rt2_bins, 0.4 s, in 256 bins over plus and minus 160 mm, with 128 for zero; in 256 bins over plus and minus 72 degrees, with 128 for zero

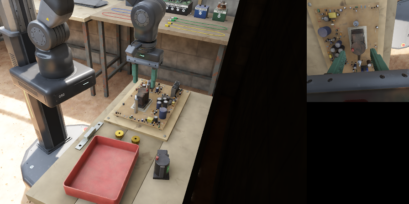R 516 44 959, 0 0 -100, -97 -25 0, 55. Camera 922 -502 1375, -44 67 -59, 81 59 6

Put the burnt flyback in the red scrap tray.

0 128 127 97 128 128 128 127
